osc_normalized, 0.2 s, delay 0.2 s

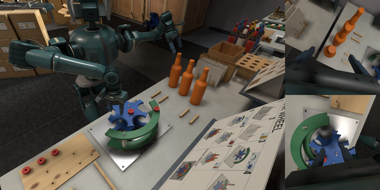R 458 -129 184, 0 0 -100, -87 -50 0, 48. L 313 452 303, 50 18 -85, 35 -94 0, 110. Base. Camera 919 -361 724, -57 49 -65, 63 78 3

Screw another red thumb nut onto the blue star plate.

[-0.077, -0.285, -0.071, 0.002, -0.002, 0.511, 0.13, 0.000, 0.000, 0.000, 0.000, 0.000, 0.000, -1.00, 0.000, 0.000, 0.000]
